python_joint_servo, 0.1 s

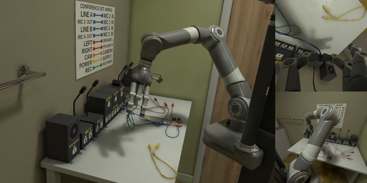R joints 9 37 91 102 -62 78 -84, 336 468 206, 4 26 -97, -89 45 9, 8, tips 0 -18 158, 30 94 177, 0 13 161, -30 94 177. Torso joints 563. Camera -430 1059 574, 74 -60 -30, -61 -79 7
arm.servo_j([0.152, 0.654, 1.583, 1.786, -1.083, 1.354, -1.468])
arm.gripper.move(0.008)
arm.move_thumb(0.000, -0.018, 0.158)
arm.move_index(0.030, 0.094, 0.177)
arm.move_middle(0.000, 0.013, 0.161)
arm.move_ring(-0.030, 0.094, 0.177)
torso.move(0.563)

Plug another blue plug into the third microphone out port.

arm.servo_j([0.151, 0.642, 1.589, 1.780, -1.078, 1.364, -1.462])
arm.gripper.move(0.000)
arm.move_thumb(0.000, -0.007, 0.151)
arm.move_middle(0.000, -0.004, 0.150)
